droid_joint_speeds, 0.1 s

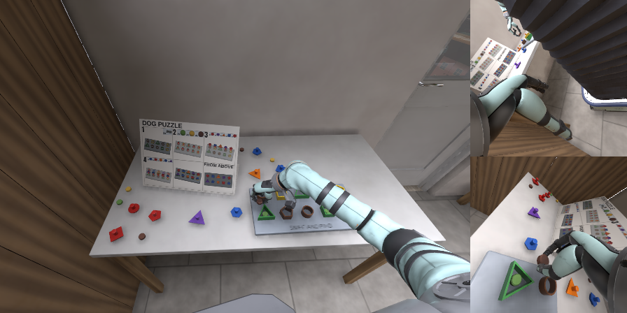R joints 20 41 -27 93 81 -68 -13, 449 -216 866, 1 0 -100, 58 82 0, 8, tips 13 25 104, 16 54 105, 6 38 53. L joints -53 15 18 121 93 -81 -64, 68 330 814, 0 0 -100, -62 79 0, 81, tips 13 10 103, 18 -89 104, 3 -90 105. Torso joints 352. Base. Head -15 43. Camera 87 -21 1486, 69 -19 -70, -25 -97 1

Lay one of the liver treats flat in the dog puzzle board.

[-0.41, 0.28, 0.34, -0.06, 0.39, 0.10, -0.55, 1.00, 0.000, 0.000, 0.000, 0.000, 0.000, 0.000, 0.000, 0.000, 0.000, 0.01, -0.01, -0.01, -0.03, -0.01, 0.00, -0.02, 0.00, 0.000, 0.000, 0.000, 0.000, 0.000, 0.000, 0.000, 0.000, 0.000, 0.008, 0.000, 0.000, 0.00, 0.00, 0.00]
